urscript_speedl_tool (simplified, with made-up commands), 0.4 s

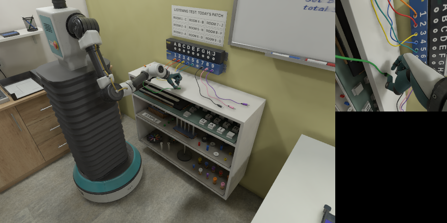R 53 674 1219, 58 81 -13, 31 -6 95, 8, tips 17 30 107, 18 64 108, 6 43 74, -10 40 66, -21 39 59. Base. Camera 1549, -2 58 81, 100 3 0

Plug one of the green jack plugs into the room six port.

speedl(in_tool([0.002, -0.007, 0.014, -0.29, 0.03, -0.41]), a=5)
rq_move(233)
set_thumb([0.000, 0.000, 0.000])
set_index([0.000, 0.000, 0.000])
set_middle([0.000, 0.000, 0.000])
set_ring([0.000, 0.000, 0.000])
set_little([0.000, 0.000, 0.000])
set_base([0.000, 0.000, 0.000])
